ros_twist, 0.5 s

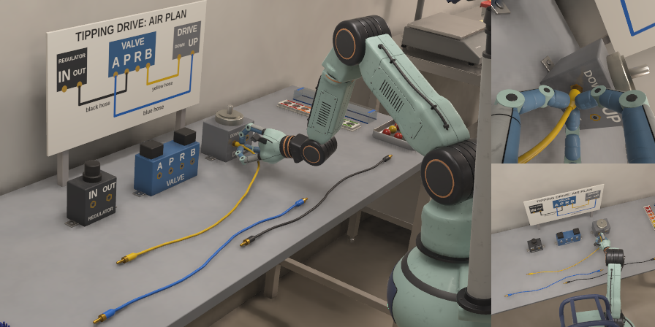R 524 -410 901, 89 -36 -29, -19 -86 47, 8, tips 0 -13 133, 10 6 132, -11 5 132. Base. Camera 76 1590 1769, 19 -89 -41, -96 -25 9

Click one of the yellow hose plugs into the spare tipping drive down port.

twist: {linear: {x: -0.014, y: 0.006, z: 0.000}, angular: {x: 0.00, y: 0.00, z: 0.00}}
gripper: {position: 0.000}
thumb: {thumb_x: 0.000, thumb_y: -0.030, thumb_z: 0.023}
index: {index_x: 0.032, index_y: 0.019, index_z: 0.037}
middle: {middle_x: -0.033, middle_y: 0.019, middle_z: 0.037}
cmd_vel: {linear: {x: 0.000, y: 0.000}, angular: {z: 0.000}}
